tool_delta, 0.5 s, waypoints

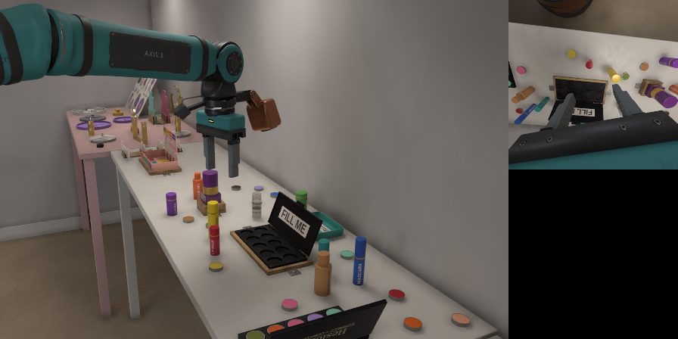R -72 296 961, 1 100 1, -68 0 73, 69. Camera 492, 0 30 95, 100 0 0

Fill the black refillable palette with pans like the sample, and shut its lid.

R545462557500464498477
